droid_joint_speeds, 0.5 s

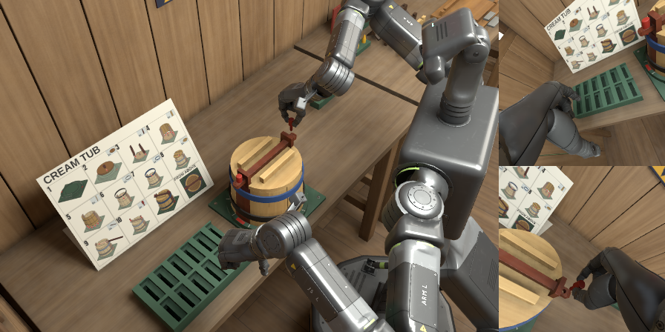R joints 118 17 -94 119 78 -99 115, 394 -13 255, 3 -1 -100, 96 -26 3, 3, tips 15 34 124, 16 59 126, 6 45 63, -10 42 56, -22 42 51. L joints 104 108 -80 133 85 -73 26, 318 419 232, 0 0 -100, -100 1 0, 59, tips 15 4 124, 15 -97 126, 6 -44 74, -10 -40 66, -21 -39 60. Torso joints 270. Base. Camera 29 879 1146, 33 -58 -74, -89 -45 -4

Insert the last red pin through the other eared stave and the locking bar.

[-0.01, -0.02, 0.00, -0.01, -0.01, 0.00, 0.01, 1.00, 0.000, 0.000, 0.000, 0.000, 0.000, 0.000, 0.000, 0.000, 0.000, 0.000, 0.000, 0.000, 0.000, 0.000, 0.000, 0.00, 0.00, 0.00, 0.00, 0.00, 0.00, -0.01, 0.38, 0.000, 0.000, 0.000, 0.000, 0.000, 0.000, 0.000, 0.000, 0.000, 0.000, 0.000, 0.000, 0.000, 0.000, 0.000, 0.000, 0.000, 0.000, 0.000]
